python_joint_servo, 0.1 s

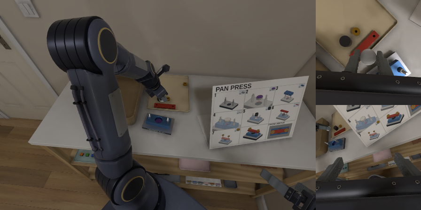R joints 7 -29 2 140 33 43 131, 306 -149 255, 52 56 -64, 42 -82 -38, 110. L joints -4 16 -32 113 18 28 118, 454 348 114, 40 -12 -91, -31 -95 -1, 35. Torso joints 497. Base. Head 38 51. Camera 31 47 686, 50 39 -78, 62 -79 0
right.servo_j([0.129, -0.500, 0.029, 2.436, 0.584, 0.743, 2.291])
right.gripper.move(0.110)
left.servo_j([-0.064, 0.276, -0.559, 1.968, 0.308, 0.487, 2.066])
left.gripper.move(0.035)
torso.move(0.497)
base.move(0.000, 0.000, 0.000)
head.move(0.665, 0.887)

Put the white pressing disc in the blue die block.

right.servo_j([0.129, -0.501, 0.029, 2.436, 0.584, 0.743, 2.291])
left.servo_j([-0.129, 0.109, -0.617, 2.143, 0.184, 0.465, 2.113])
left.gripper.move(0.031)
head.move(0.662, 0.887)
